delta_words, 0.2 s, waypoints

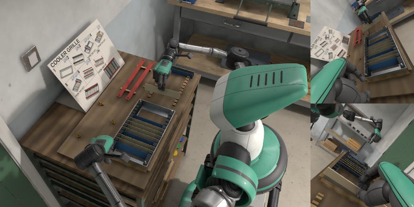R 45 964 946, -15 89 -44, -36 -46 -81, 0, tips 15 40 123, 24 53 125, 7 52 125, -10 43 56, -22 42 51. L -156 880 512, 2 100 5, -8 5 -100, 12, tips 15 -28 124, 15 -66 126, 7 -44 74, -10 -40 66, -21 -39 60. Base. Camera 1080, 1 75 66, 100 -1 0

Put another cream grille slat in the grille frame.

R left 22 near 49 tipnear 6 tipleft 2 open 1t502514494i498493497m499493496r500500500l500500500 L right 0 open 1t500500500i500500500m500500500r500500500l500500500 B500500500
